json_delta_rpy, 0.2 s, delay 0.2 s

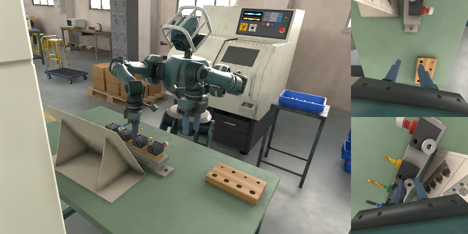R 551 -18 128, 0 0 -100, 89 45 0, 27. L 603 253 245, 0 0 -100, -93 36 0, 46. Base. Camera 1327 496 631, -84 -36 -41, -41 91 6

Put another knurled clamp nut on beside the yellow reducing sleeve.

{"right": {"position": {"x": 0.0, "y": 0.0, "z": -0.6}, "rotation": {"roll": -0.3, "pitch": 0.1, "yaw": -24.9}, "grip": 0.12}}
